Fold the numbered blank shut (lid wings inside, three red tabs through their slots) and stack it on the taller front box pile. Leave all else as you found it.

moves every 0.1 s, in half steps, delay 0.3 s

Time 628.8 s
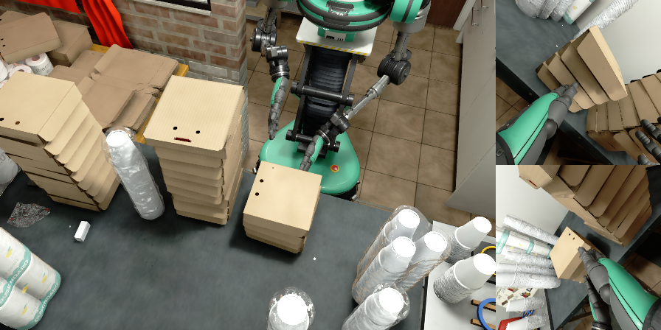C557 R538732447570520432433551446029t556604574i527643596m505653602r482645597l460623585e514755564 L532773439401512498493460591029t556396574i527357597m504347601r483358601l460377585e637756523

L563440539506506499500e580486536
L561438535507508498500
L538460523m500500499
L514486508
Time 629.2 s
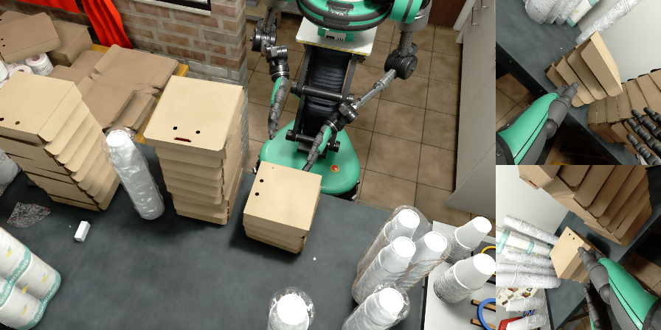C557 R538732447570520432433551446029t556604574i527643596m505653602r482645597l460623585e514755564 L542767448401512499494458591029t556396574i527357597m504347602r483358601l460377585e649755530

hold
hold
hold
hold
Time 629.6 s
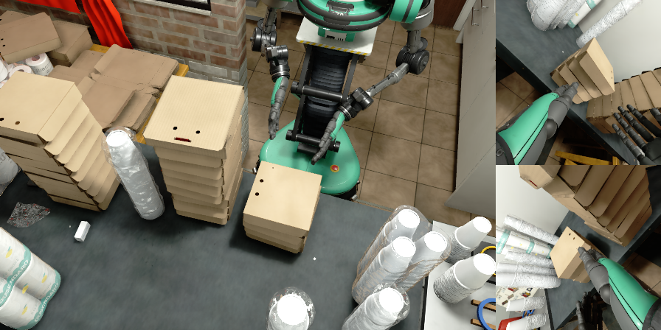C557 R538732448570520432433550446029t556604574i527643596m505653602r482645597l460623585e514755564 L548759453401514502496456590029t556396574i527357597m505347602r483358601l460377585e655754531

hold
hold
hold
hold
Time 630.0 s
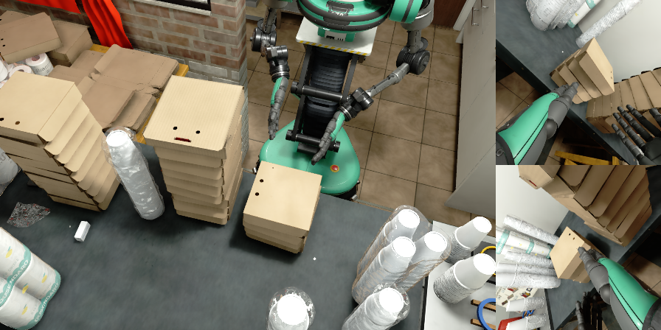C557 R538732447570520432433551446029t556604574i527643596m505653602r482645597l460623585e514755564 L548759453401513502496456590029t556396574i527357597m505347602r483358601l460377585e655754531

hold
hold
hold
hold
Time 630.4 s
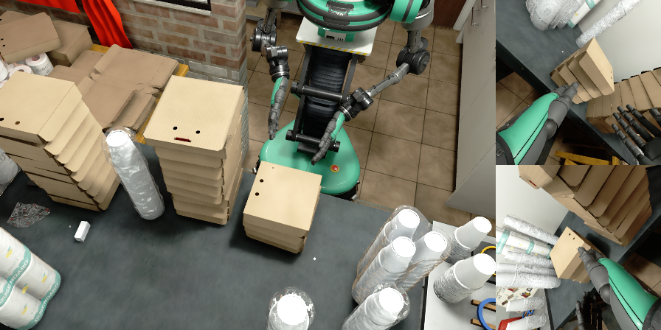C557 R538732447570520432433551446029t556604574i527643596m505653602r482645597l460623585e514755564 L548759453401513502496456590029t556396574i527357597m505347602r483358601l460377585e655754531

hold
hold
hold
hold
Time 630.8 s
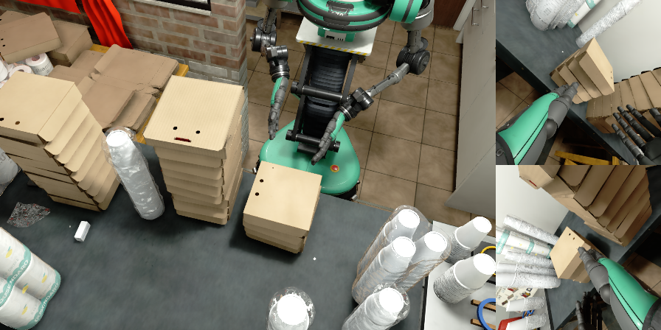C557 R538732447570520432433551446029t556604574i527643596m505653602r482645597l460623585e514755564 L548759453401513502496456590029t556396574i527357597m505347602r483358601l460377585e655754531

done
